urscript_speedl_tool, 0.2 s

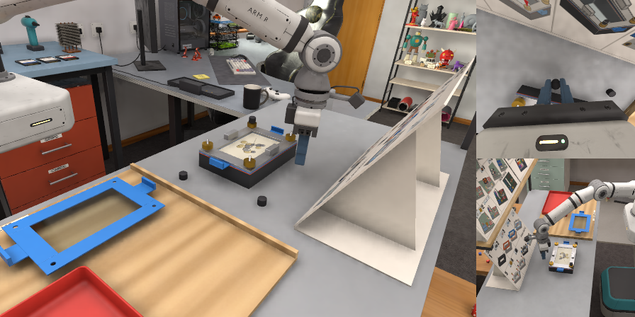R 157 324 626, -1 100 0, -25 0 -97, 16. Base. Camera 369, 3 47 88, 100 -6 0

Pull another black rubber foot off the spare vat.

speedl(in_tool([0.000, 0.001, 0.096, 0.00, 0.00, 0.00]), a=5)
rq_move(235)
set_base([0.000, 0.000, 0.00])
